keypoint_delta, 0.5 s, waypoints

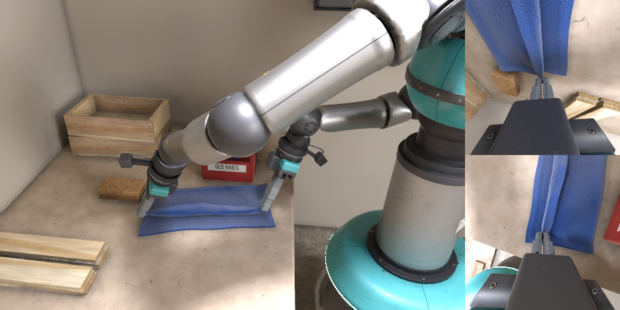R 77 611 738, -36 92 -14, -12 10 99, 3. L -218 607 713, -45 87 20, 10 27 -96, 3. Camera 647, 0 54 84, 100 0 0

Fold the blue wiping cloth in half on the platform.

R500504496500501503501500494 L500505496500498504501500495
